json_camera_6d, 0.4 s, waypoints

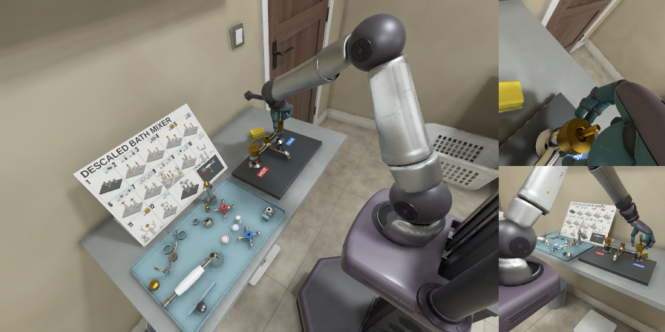R 122 -177 977, 9 70 71, 36 -68 64, 49, tips 15 15 124, 23 79 125, 6 79 125, -10 40 64, -21 39 58. Base. Camera 1504, -9 -70 -71
{"arm": {"position": [0.122, -0.177, 0.977], "rotation": [-0.930, -0.198, 0.311, 0.358, -0.684, 0.636], "gripper": 0.049, "thumb": [0.015, 0.015, 0.124], "index": [0.023, 0.079, 0.125], "middle": [0.006, 0.079, 0.125], "ring": [-0.010, 0.040, 0.064], "little": [-0.021, 0.039, 0.058]}, "base": [0.000, 0.000, 0.000]}

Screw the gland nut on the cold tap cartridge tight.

{"arm": {"position": [0.123, -0.176, 0.976], "rotation": [-0.909, 0.348, -0.229, -0.406, -0.617, 0.674], "gripper": 0.048, "thumb": [0.014, 0.015, 0.124], "index": [0.024, 0.078, 0.125], "middle": [0.006, 0.079, 0.125], "ring": [-0.010, 0.040, 0.066], "little": [-0.021, 0.039, 0.060]}, "base": [0.000, 0.000, 0.000]}
